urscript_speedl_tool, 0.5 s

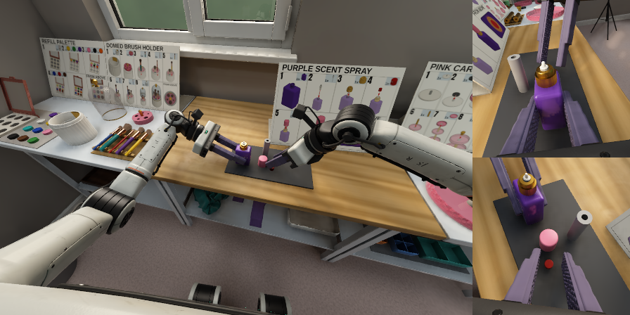R 127 396 356, -38 84 39, 71 0 70, 34. L 25 408 389, 88 42 -21, -23 0 -97, 34. Base. Camera 444, 0 73 69, 100 0 0

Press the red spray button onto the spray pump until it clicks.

speedl(in_tool([-0.025, -0.003, 0.038, 0.00, 0.00, 0.00]), a=5) # right
rq_move(188) # right
speedl(in_tool([0.000, 0.000, 0.000, 0.00, 0.00, 0.00]), a=5) # left
rq_move(207) # left
set_base([0.000, 0.000, 0.000])
